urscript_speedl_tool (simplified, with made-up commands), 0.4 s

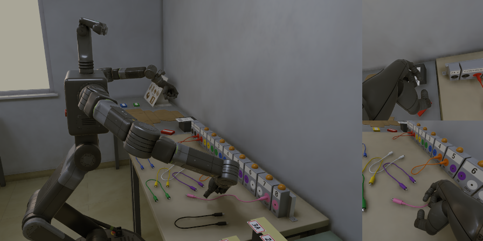R 108 608 975, -42 88 20, 43 0 90, 11, tips 18 28 106, 17 66 108, 6 43 74, -10 40 66, -22 39 59. L -58 419 1771, 20 95 -25, -78 0 -62, 13, tips 17 -27 107, 18 -67 108, 6 -43 74, -10 -41 66, -22 -39 59. Base. Camera 652, 0 30 95, 100 -1 0

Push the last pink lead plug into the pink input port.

right: speedl(in_tool([0.090, -0.007, 0.066, 0.01, 0.00, -0.02]), a=5)
right: rq_move(224)
right: set_thumb([0.000, 0.000, 0.000])
right: set_index([0.000, 0.000, 0.000])
right: set_middle([0.000, 0.000, 0.000])
right: set_ring([0.000, 0.000, 0.000])
right: set_little([0.000, 0.000, 0.000])
left: speedl(in_tool([0.000, 0.000, 0.000, 0.00, 0.00, 0.00]), a=5)
left: rq_move(220)
left: set_thumb([0.000, 0.000, 0.000])
left: set_index([0.000, 0.000, 0.000])
left: set_middle([0.000, 0.000, 0.000])
left: set_ring([0.000, 0.000, 0.000])
left: set_little([0.000, 0.000, 0.000])
set_base([0.000, 0.000, 0.000])
